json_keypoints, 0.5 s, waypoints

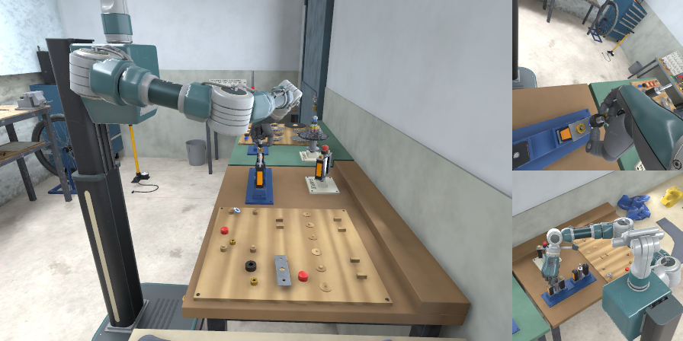R 450 151 115, 0 0 -100, -71 70 0, 14, tips 17 26 106, 17 67 108, 6 43 74, -10 40 66, -21 39 60. Base. Camera 499 -869 440, -6 92 -38, 100 7 1
{"arm": {"points": [449.8, 150.8, 234.9, 461.8, 139.2, 114.9, 437.6, 163.1, 115.0], "thumb": [17.0, 26.3, 106.1], "index": [17.3, 67.3, 107.8], "middle": [6.0, 43.2, 74.0], "ring": [-9.8, 40.1, 65.7], "little": [-21.4, 39.3, 59.7]}, "base": [0.0, 0.0, 0.000]}

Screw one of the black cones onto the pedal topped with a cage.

{"arm": {"points": [450.3, 152.4, 234.6, 462.4, 140.6, 114.6, 438.2, 164.5, 114.6], "thumb": [16.9, 26.9, 106.2], "index": [17.3, 67.1, 107.7], "middle": [6.1, 42.7, 73.5], "ring": [-9.8, 40.2, 65.5], "little": [-21.0, 39.2, 59.5]}, "base": [0.2, 0.1, 0.000]}
